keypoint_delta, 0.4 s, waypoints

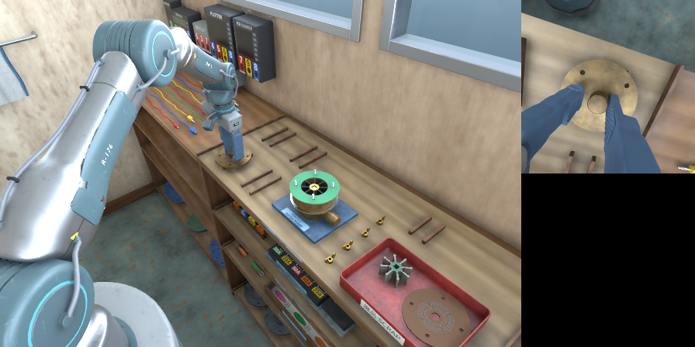R -149 637 895, -1 100 0, -58 0 81, 35. Base. Camera 676, -5 64 77, 100 8 0

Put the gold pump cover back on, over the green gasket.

R500500500486499520515500480 B500500500
